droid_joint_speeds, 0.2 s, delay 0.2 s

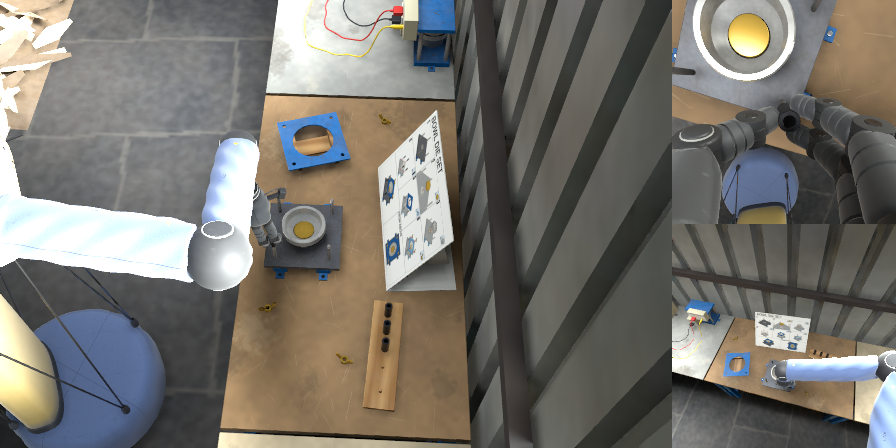R joints 95 37 -119 112 -65 -18 -97, 717 -207 157, 19 -7 -98, -17 -98 4, 6, tips 0 -15 176, 15 15 178, -15 13 178. Torso joints 927. Base. Camera 500 -1226 1811, 20 50 -84, 93 -38 -1

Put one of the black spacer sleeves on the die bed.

[-0.03, -0.01, -0.01, -0.02, 0.02, -0.03, -0.01, 1.00, 0.000, 0.000, 0.000, 0.000, 0.000, 0.000, 0.000, 0.000, 0.000, 0.000, 0.000, 0.000, 0.00]
